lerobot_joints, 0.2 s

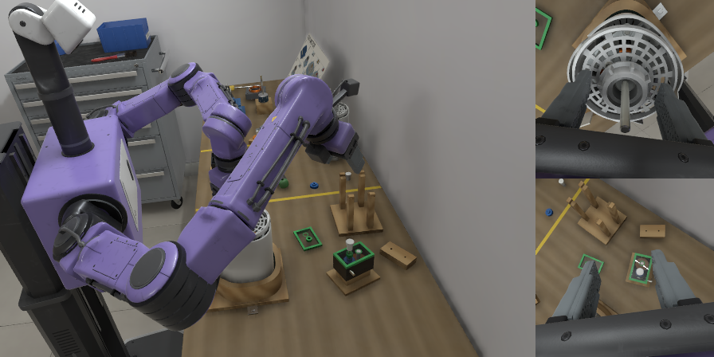R joints 122 60 88 97 78 93 -21, 566 -238 330, 48 32 -82, 56 -83 0, 58. L joints 115 -10 91 78 77 112 -14, 359 -167 208, 0 0 -100, -91 -41 0, 72. Torso joints 641. Base. Camera 268 -883 763, 18 82 -55, 96 -27 -9
{"right_j1.pos": 121.5, "right_j2.pos": 60.0, "right_j3.pos": 87.6, "right_j4.pos": 97.0, "right_j5.pos": 77.9, "right_j6.pos": 92.6, "right_j7.pos": -21.2, "right_grip.pos": 62, "left_j1.pos": 114.5, "left_j2.pos": -10.2, "left_j3.pos": 91.2, "left_j4.pos": 77.9, "left_j5.pos": 77.3, "left_j6.pos": 112.5, "left_j7.pos": -13.6, "left_grip.pos": 77, "t1.pos": 641.0, "forward.pos": 0.0, "left.pos": 0.0, "turn_left.pos": 0.0}

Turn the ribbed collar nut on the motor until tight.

{"right_j1.pos": 121.5, "right_j2.pos": 60.0, "right_j3.pos": 87.6, "right_j4.pos": 97.0, "right_j5.pos": 77.9, "right_j6.pos": 92.5, "right_j7.pos": -21.2, "right_grip.pos": 62, "left_j1.pos": 112.9, "left_j2.pos": -10.0, "left_j3.pos": 92.8, "left_j4.pos": 78.4, "left_j5.pos": 74.4, "left_j6.pos": 113.9, "left_j7.pos": 25.0, "left_grip.pos": 77, "t1.pos": 641.0, "forward.pos": 0.0, "left.pos": 0.0, "turn_left.pos": 0.0}
